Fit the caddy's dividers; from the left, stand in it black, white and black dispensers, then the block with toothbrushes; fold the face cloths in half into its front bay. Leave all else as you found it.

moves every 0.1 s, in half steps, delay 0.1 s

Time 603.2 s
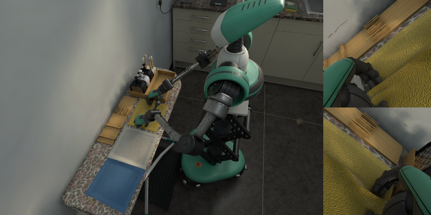C550 R477786499499600496404500527038t516523624i523576625m506577625r490540564l479539557e567728548 L460785451501600503593500463029t516471623i523426625m506428624r490460561l479460555e528715371

Rt499486500i500507500m500507501r500500502l500500502 Lm500502501r500499499l500499499
Rt500489500i500504500 Lt499504501
Rt500492500i500501500m500504500 Lr500499502l500500502
Rt500499500i500497500m500499500
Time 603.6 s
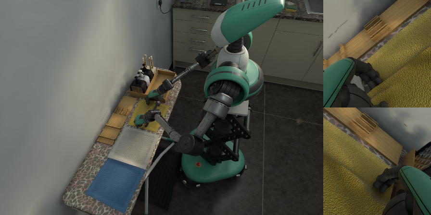C550 R477786499499600496404500527060t515509624i524584625m506583625r490540566l479539559e567728548 L460785451501600503593500463030t515472623i523427625m506429625r490459559l479459554e528715371

Rt500509500m500497500 Lt500506500i500499500m500498500r500500502l501501502
Rt501519499i499493500m500493499r500500498l500500498 Lt500511501i500495501m500494501r500500502l501501503
Rt501527496i499490499m500489498r500500497l501500497 Lt500513501i500493501m500491501r499499503l500501504
Rt501523496i499490499m500489498 Lt500512501i500492501m500491501r499500503
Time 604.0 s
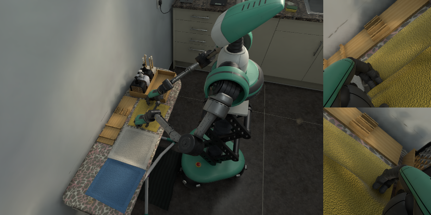C550 R477786499499600496404500527046t515518624i523579625m506579625r490540565l479539559e567728548 L460785451501600503593500463036t515477624i523425625m506427625r490459562l479461557e528715371

Rt501511498r500500497l501501497 Lt500511500i500493500m500491500r500500502
Rt500501501i500496500m500496501r500500497 Lt500509500m500493500
Rt500496502l500500498 Lt500508500i501496499m500494500r500501501
Rt499496502r500500498l500500498 Lt500501501i500501500m500500501r500501501
